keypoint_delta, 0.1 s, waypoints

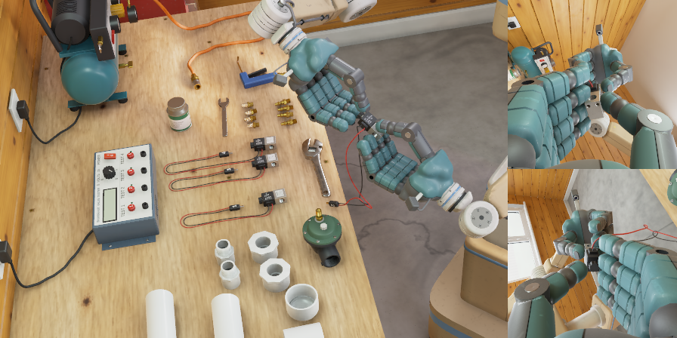R 88 1145 1373, 62 58 -53, -50 81 31, 15, tips 0 -21 179, 43 20 183, 14 20 183, -14 20 183, -43 20 183. L 136 1189 1322, -69 -43 58, 48 -87 -7, 12, tips 0 24 179, 43 -14 183, 14 -14 183, -14 -14 183, -43 -14 183. Camera 2359, -8 69 72, 99 11 0

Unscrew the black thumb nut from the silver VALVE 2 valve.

R492502493497498492528494528t500498502i500501501m500501501r500501501l500501501 L501499500493512502505491500t500477491i500511496m500512495r500515493l500510496
